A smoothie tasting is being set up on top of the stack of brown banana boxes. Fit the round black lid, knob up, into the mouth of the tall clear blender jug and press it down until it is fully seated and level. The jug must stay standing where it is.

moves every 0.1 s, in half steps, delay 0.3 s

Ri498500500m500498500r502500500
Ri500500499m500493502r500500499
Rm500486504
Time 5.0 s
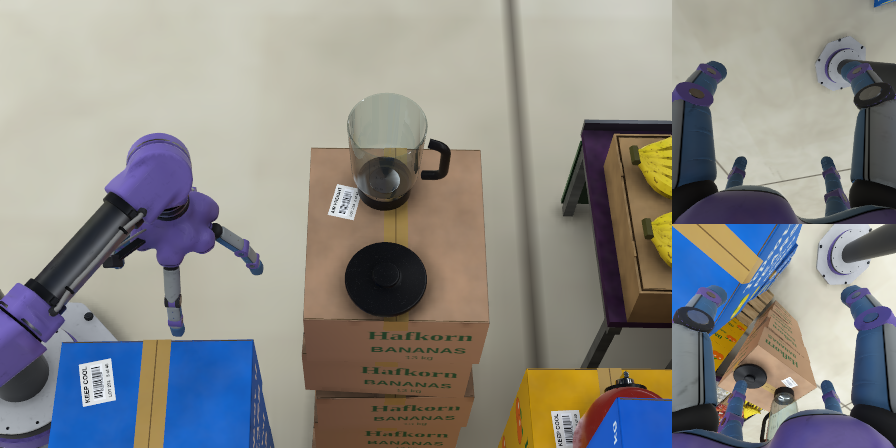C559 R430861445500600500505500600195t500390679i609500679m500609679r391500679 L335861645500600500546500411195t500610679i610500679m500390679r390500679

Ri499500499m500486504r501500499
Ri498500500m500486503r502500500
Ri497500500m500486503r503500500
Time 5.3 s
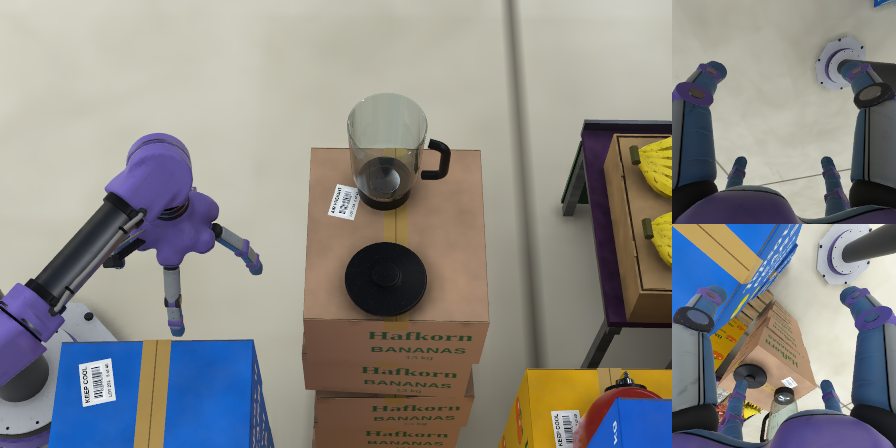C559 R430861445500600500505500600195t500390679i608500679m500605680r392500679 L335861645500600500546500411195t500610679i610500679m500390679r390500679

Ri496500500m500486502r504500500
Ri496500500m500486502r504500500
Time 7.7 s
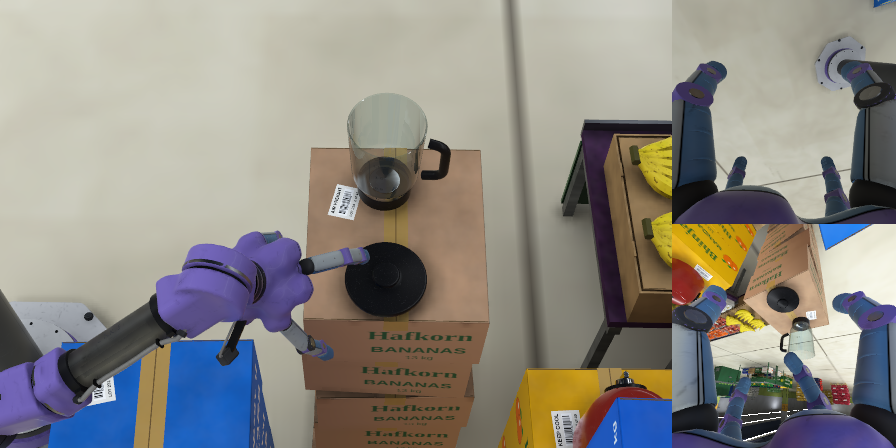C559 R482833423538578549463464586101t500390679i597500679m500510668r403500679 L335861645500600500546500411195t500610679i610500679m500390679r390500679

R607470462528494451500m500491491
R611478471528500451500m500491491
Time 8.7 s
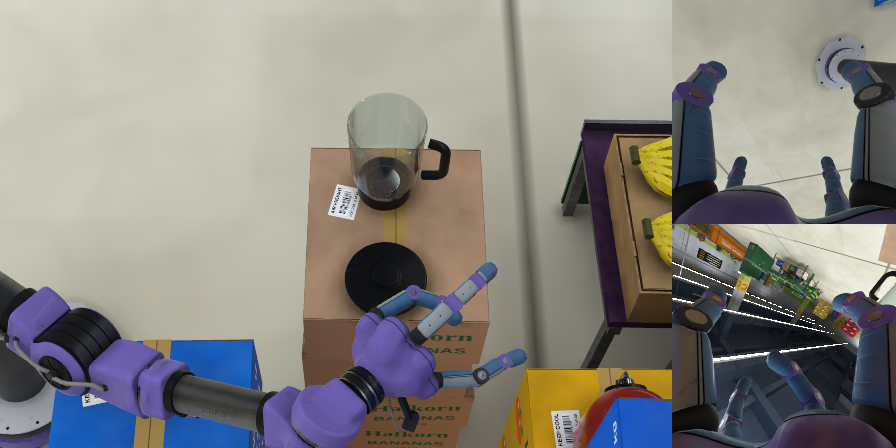C559 R537821411572503569433478571074t500390679i597500679m500483642r403500679 L335861645500600500546500411195t500610679i610500679m500390679r390500679

R593526530506550481500m500495489
R585530532504552489500m500496491
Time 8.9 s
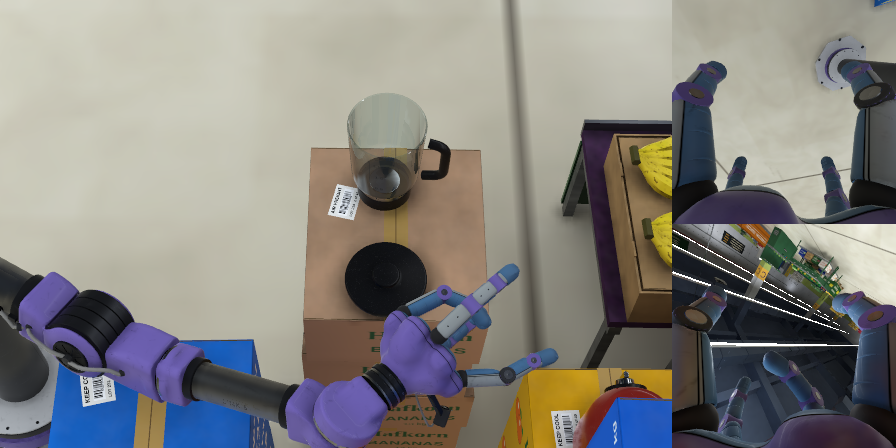C559 R548822413579489560439485578069t500390679i597500679m500479636r403500679 L335861645500600500546500411195t500610679i610500679m500390679r390500679

R575532534499552497500m500498493
R563530536498548503500m500499495
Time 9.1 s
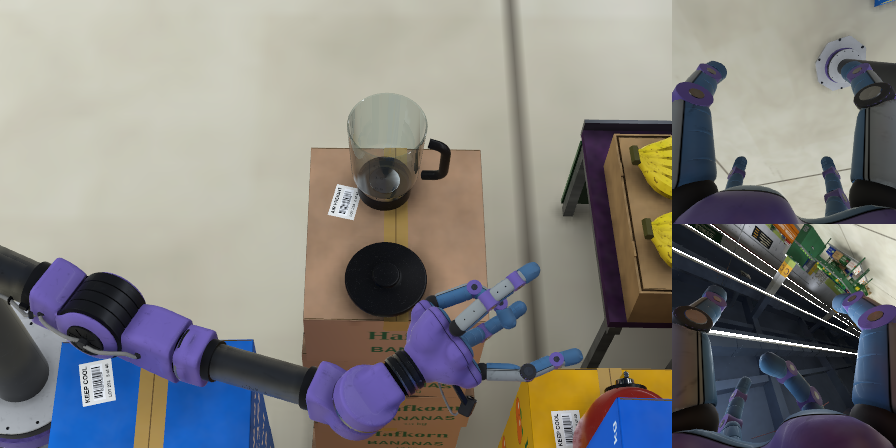C559 R558824416586480547451489586066t500390679i597500679m500476629r403500679 L335861645500600500546500411195t500610679i610500679m500390679r390500679

R546528533497540510500m500500495
R533526528498534512500m500501496
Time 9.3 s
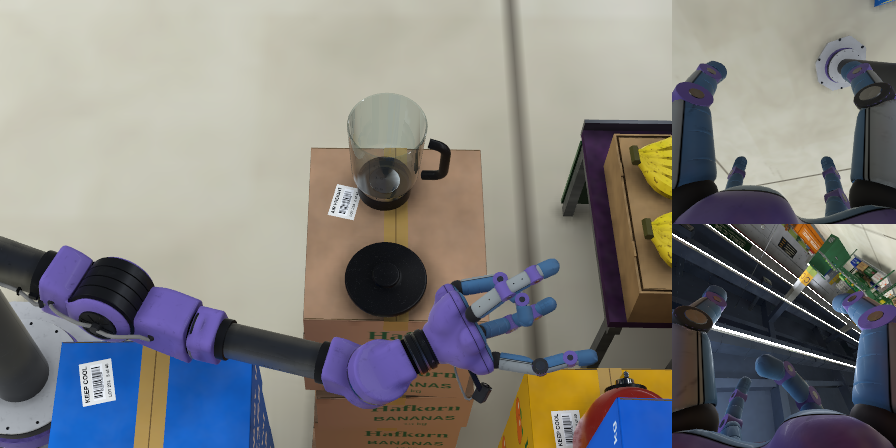C559 R567827418592477531466490593064t500390679i597500679m500473624r403500679 L335861645500600500546500411195t500610679i610500679m500390679r390500679

R526522524496532511500m500501496
R518526529496532516500m500501496
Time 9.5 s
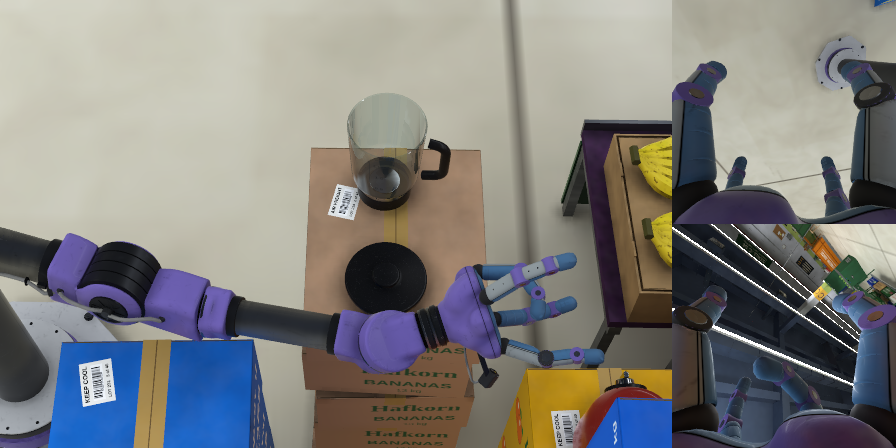C559 R573830422596479517481490598063t500390679i597500679m500473621r403500679 L335861645500600500546500411195t500610679i610500679m500390679r390500679

R513530533494532519500m500501496
R504534532493532521500
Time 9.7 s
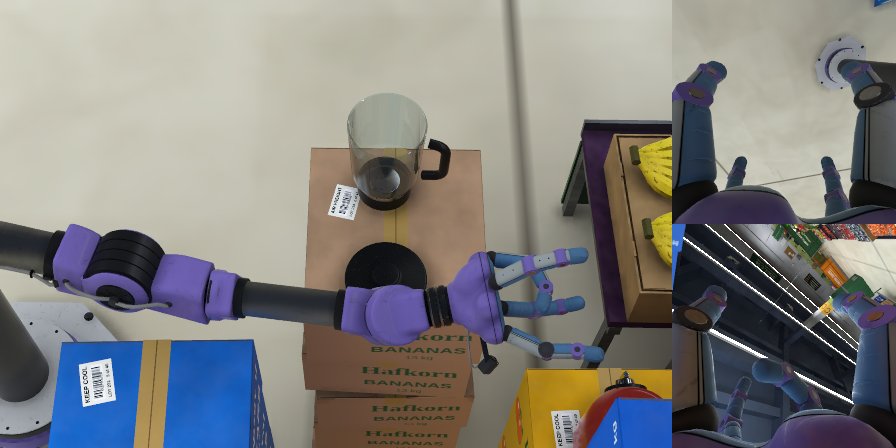C559 R576833424598483506492491599064t500390679i597500679m500473618r403500679 L335861645500600500546500411195t500610679i610500679m500390679r390500679

R496530532493530521500m500500499
R488532533493526524500
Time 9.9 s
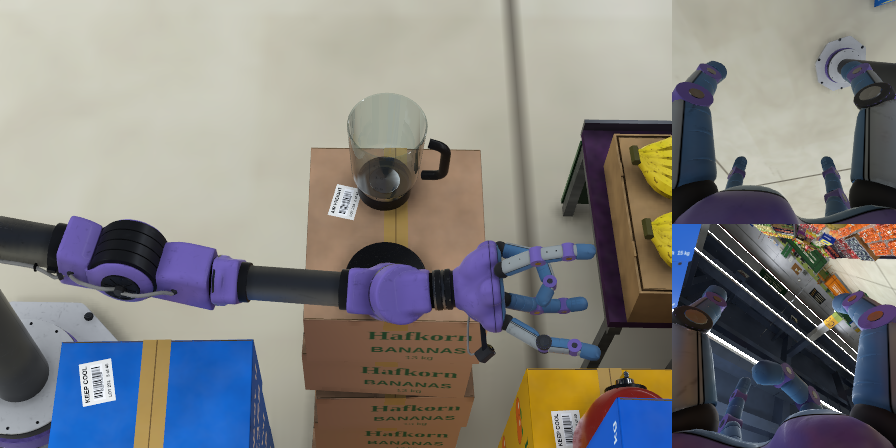C559 R578836427599489496503494600064t500390679i597500679m500474615r403500679 L335861645500600500546500411195t500610679i610500679m500390679r390500679

R482534531492524526500
R471542534491526532500
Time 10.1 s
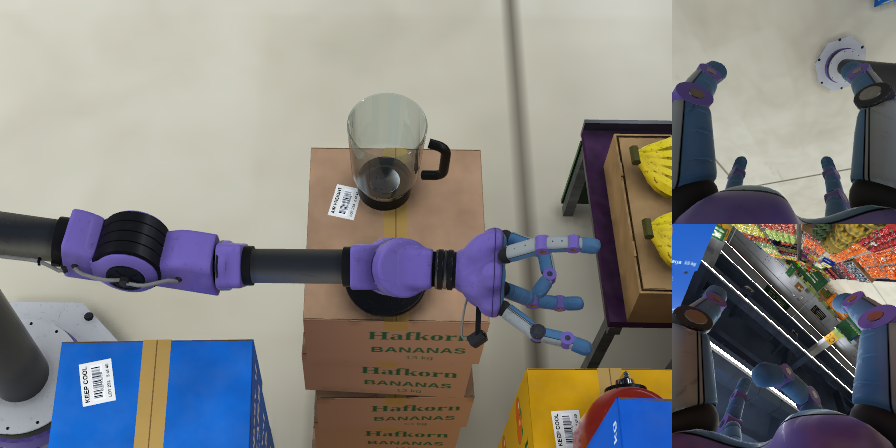C559 R578840430599496485514497599065t500390679i597500679m500474613r403500679 L335861645500600500546500411195t500610679i610500679m500390679r390500679

R460550542490526538500
R449554545490520545500
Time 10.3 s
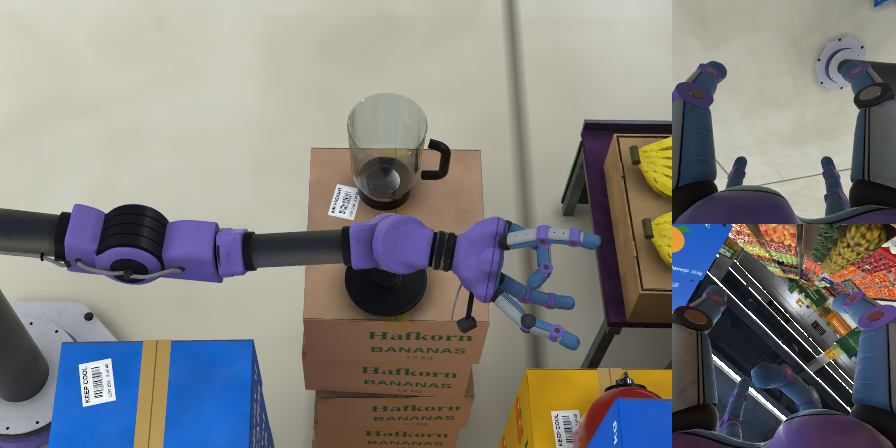C559 R577843433597504477523501597065t500390679i597500679m500474613r403500679 L335861645500600500546500411195t500610679i610500679m500390679r390500679

R440558544492516551500
R435558541493510553500
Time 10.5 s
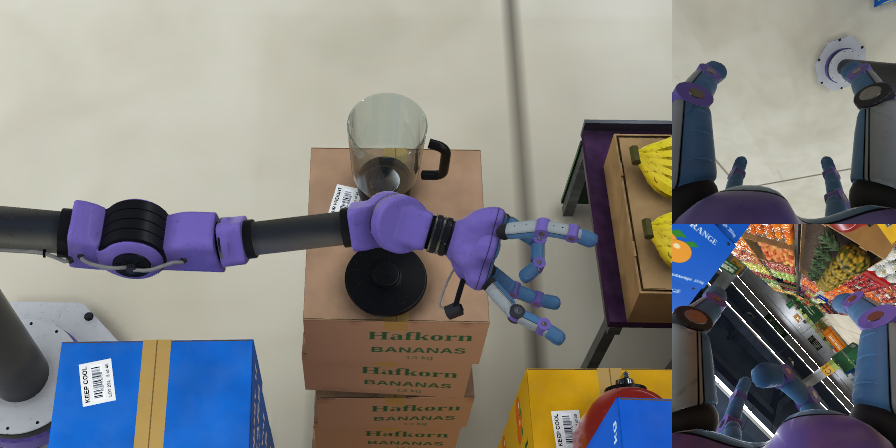C559 R573848436594514468531508595064t500390679i597500679m500474614r403500679 L335861645500600500546500411195t500610679i610500679m500390679r390500679

R432560542492504555500
R429560536494498554500
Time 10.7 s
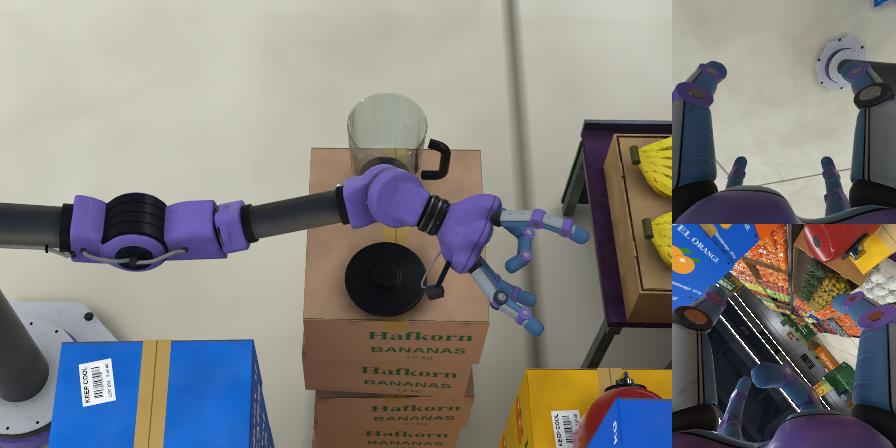C559 R568855441588528462535517592064t500390679i597500679m500474614r403500679 L335861645500600500546500411195t500610679i610500679m500390679r390500679

R429560536496492555500
R427558535498488556500
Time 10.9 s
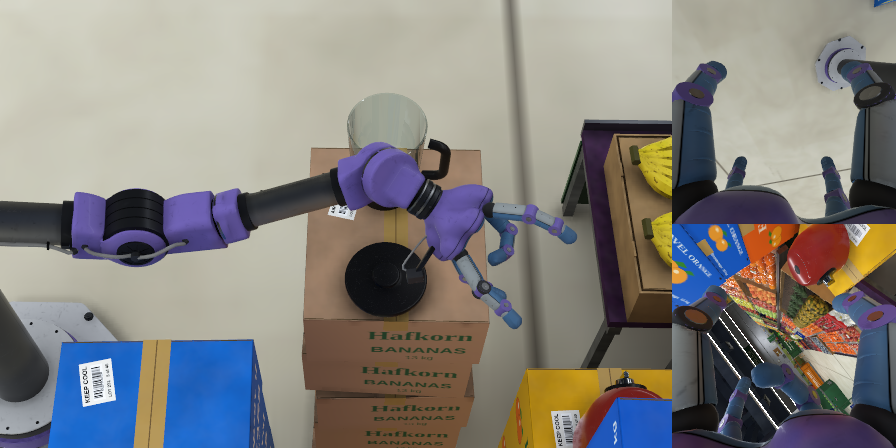C559 R560861445580543458533526591064t500390679i597500679m500474614r403500679 L335861645500600500546500411195t500610679i610500679m500390679r390500679

R426558534499486555500
R424558533500484553500
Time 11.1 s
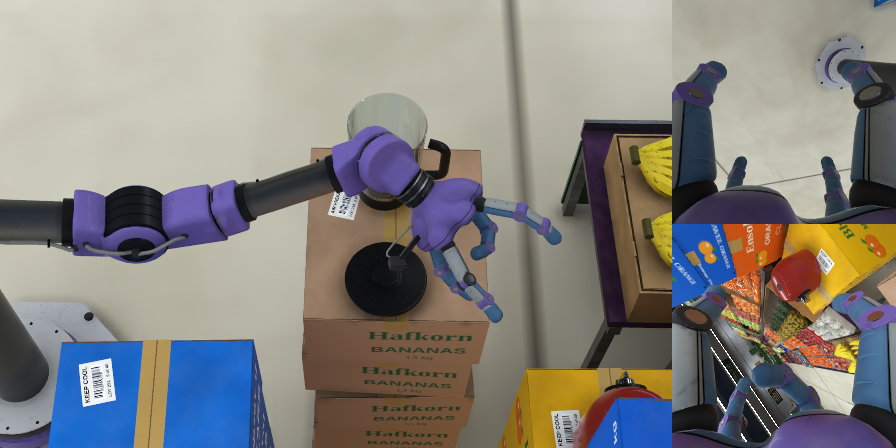C559 R553868449572556459526533591064t500390679i597500679m500474614r403500679 L335861645500600500546500411195t500610679i610500679m500390679r390500679

R424560533500480553500
R424562533501478551500
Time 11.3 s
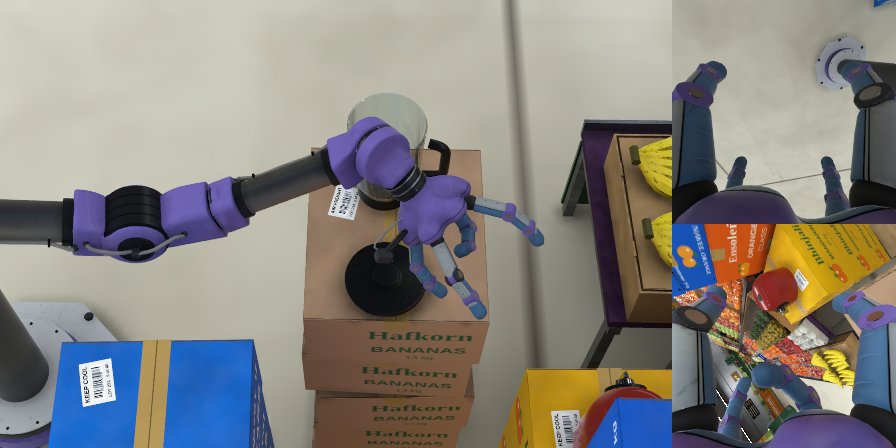C559 R545875453562569461514538591064t500390679i597500679m500474614r403500679 L335861645500600500546500411195t500610679i610500679m500390679r390500679

R422564532501476551500
R425562531503476548500
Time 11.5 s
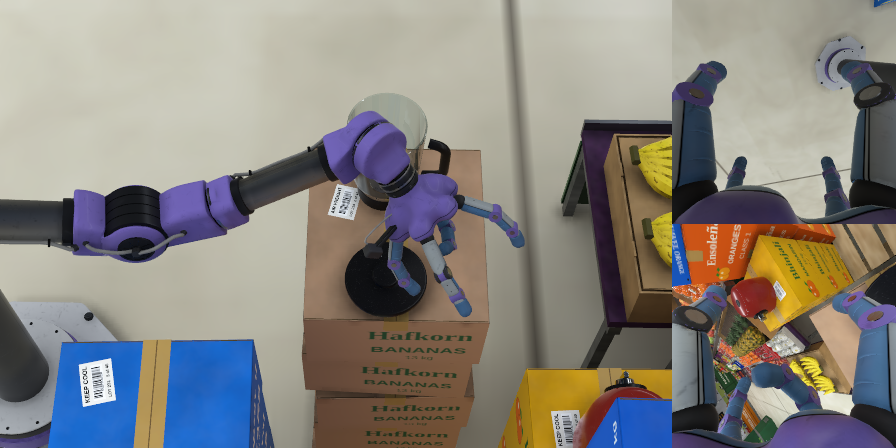C559 R537881457551579465501540592064t500390679i597500679m500474614r403500679 L335861645500600500546500411195t500610679i610500679m500390679r390500679

R431558528503478543500
R443550523503482536500
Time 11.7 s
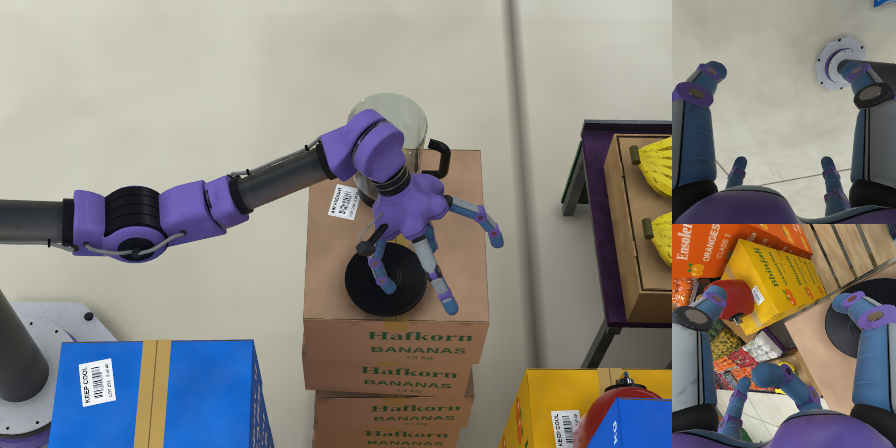C559 R528888461539586469486539591064t500390679i597500679m500474614r403500679 L335861645500600500546500411195t500610679i610500679m500390679r390500679

R455540518502484529500
R468526512501488519500
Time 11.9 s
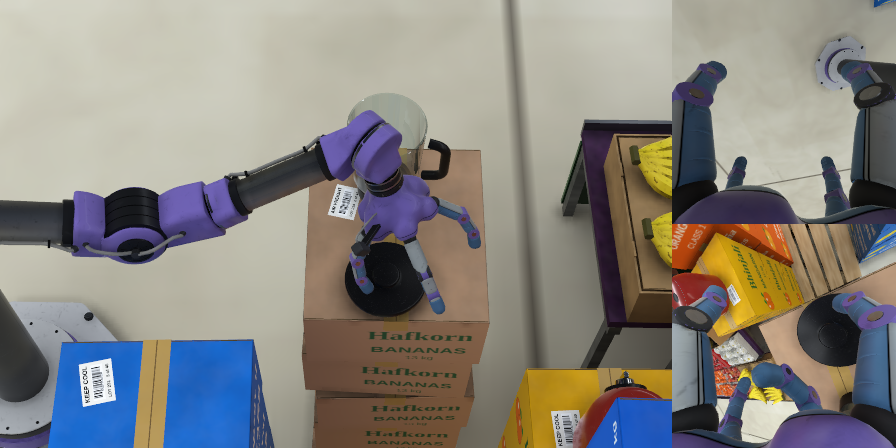C559 R520895464528592472472535589064t500390679i597500679m500474614r403500679 L335861645500600500546500411195t500610679i610500679m500390679r390500679

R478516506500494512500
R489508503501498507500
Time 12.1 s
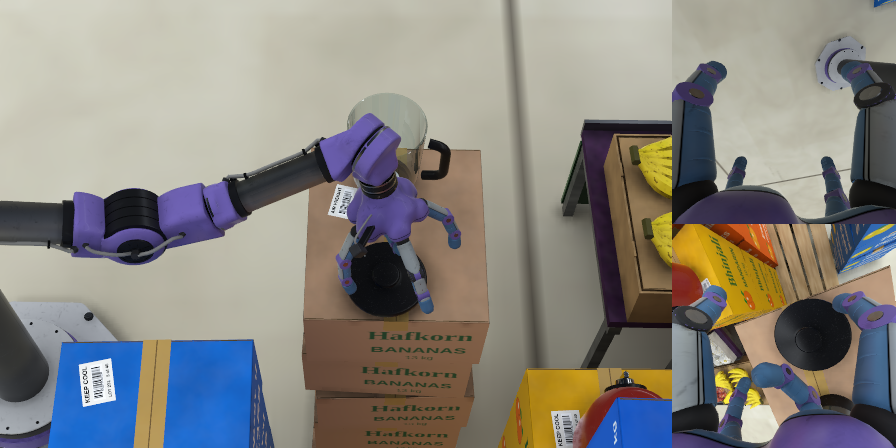C559 R514900467519595474463531587064t500390679i597500679m500474614r403500679 L335861645500600500546500411195t500610679i610500679m500390679r390500679

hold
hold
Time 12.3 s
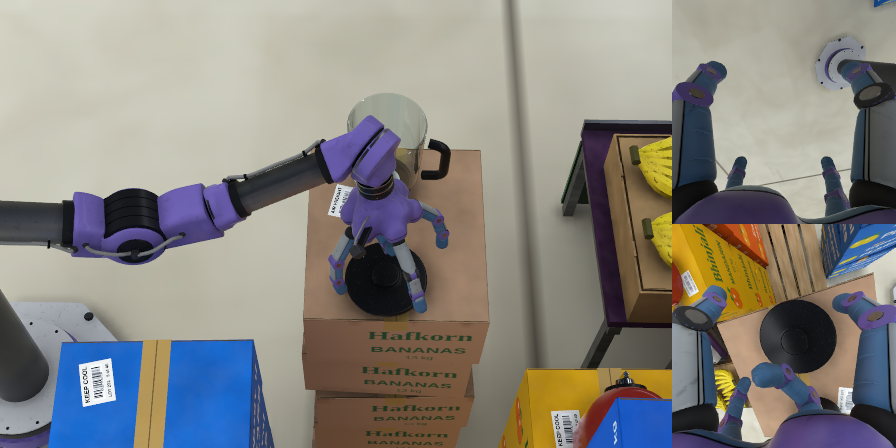C559 R511902468515596475457529586064t500390679i597500679m500474614r403500679 L335861645500600500546500411195t500610679i610500679m500390679r390500679

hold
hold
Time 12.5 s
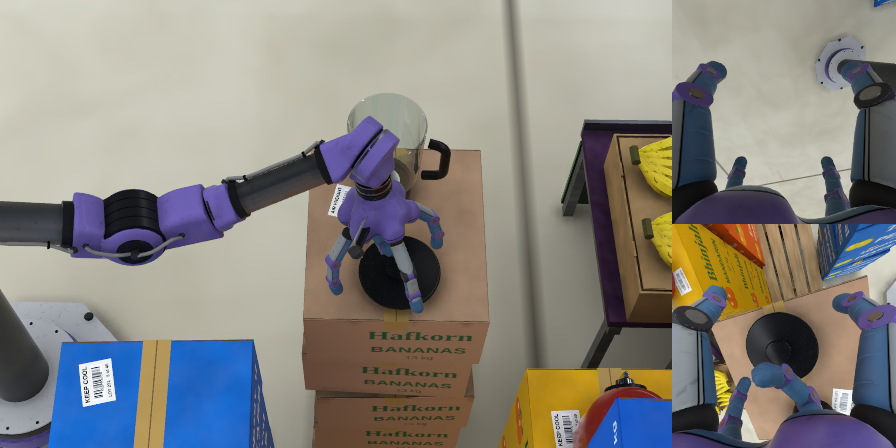C559 R510903468513596475456528585064t500390679i597500679m500474614r403500679 L335861645500600500546500411195t500610679i610500679m500390679r390500679

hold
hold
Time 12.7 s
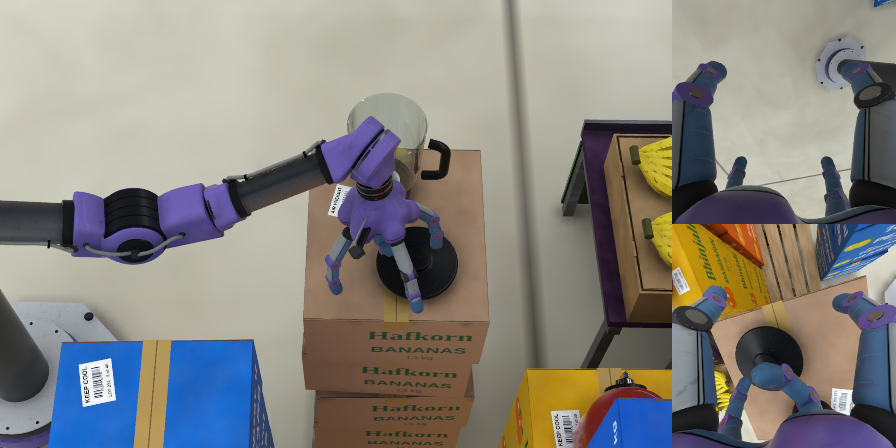C559 R510903468512596475456528586064t500390679i597500679m500474614r403500679 L335861645500600500546500411195t500610679i610500679m500390679r390500679

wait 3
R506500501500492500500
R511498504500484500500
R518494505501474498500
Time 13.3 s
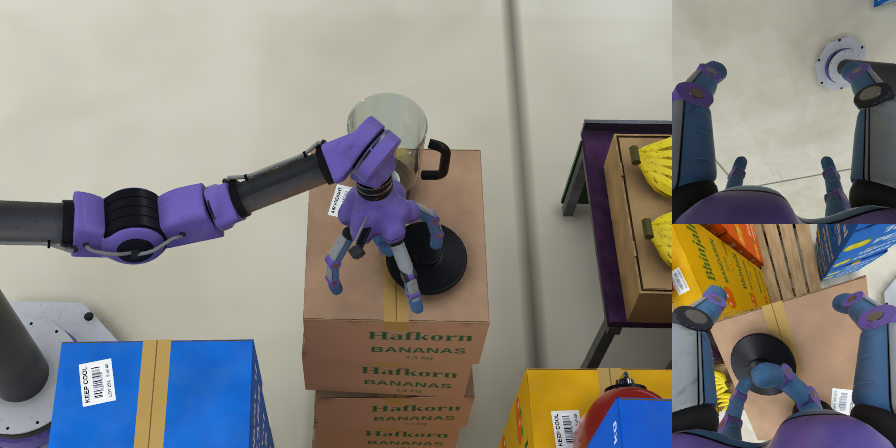C559 R510903468512596475456528586064t500390679i597500679m500474614r403500679 L335861645500600500546500411195t500610679i610500679m500390679r390500679

R524492507501466498500
R530494508501460498500
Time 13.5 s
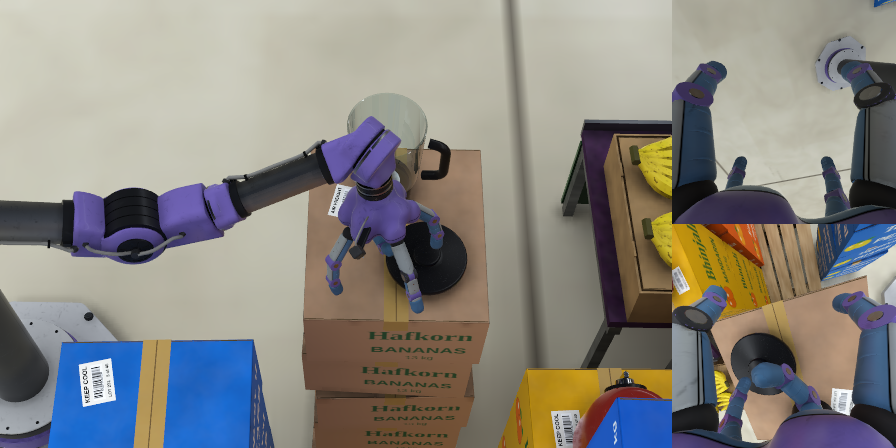C559 R511903468513596476453528584064t500390679i597500679m500474614r403500679 L335861645500600500546500411195t500610679i610500679m500390679r390500679

R532498509501456498500
R531500511501456498500
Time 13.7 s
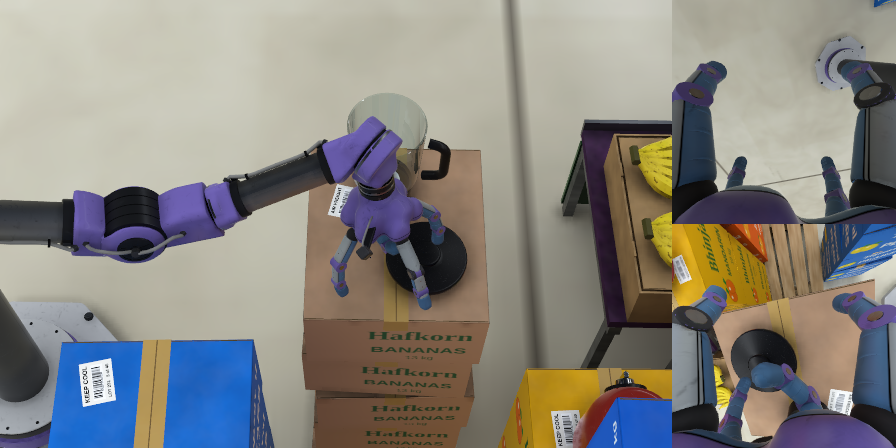C559 R513902469516596478445528579064t500390679i597500679m500474614r403500679 L335861645500600500546500411195t500610679i610500679m500390679r390500679

R531502511499456497500
R531502511499454495500
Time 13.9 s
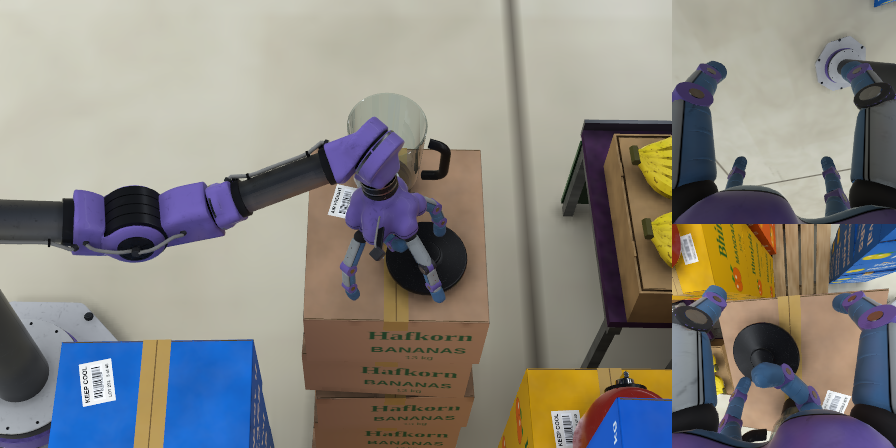C559 R517902470519596480433527569064t500390679i597500679m500474614r403500679 L335861645500600500546500411195t500610679i610500679m500390679r390500679

R529506510499454495500
R527506509499458495500
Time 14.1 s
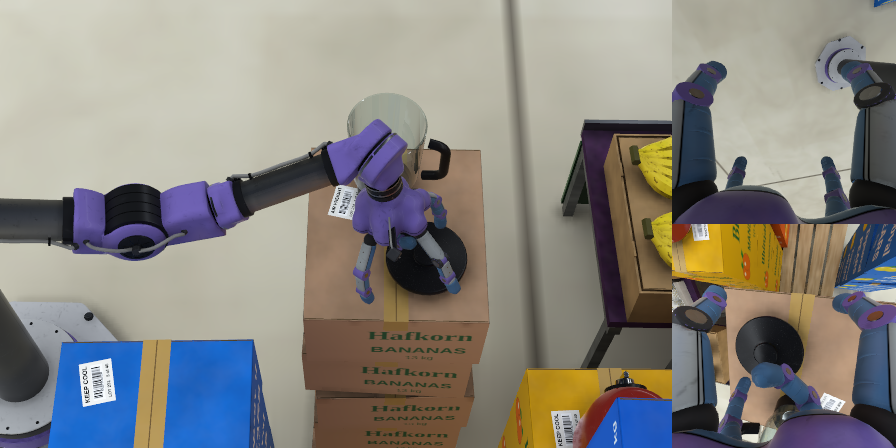C559 R520902471522596484423527558064t500390679i597500679m500474614r403500679 L335861645500600500546500411195t500610679i610500679m500390679r390500679

R526504508499462495500
R519504506498468496500
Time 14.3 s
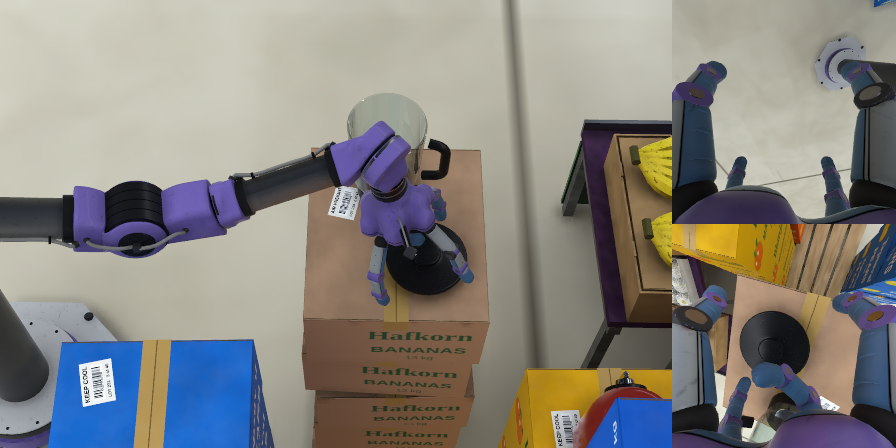C559 R523902472526596487415529544064t500390679i597500679m500474614r403500679 L335861645500600500546500411195t500610679i610500679m500390679r390500679

R515504506499474497500
R510502506499482497500
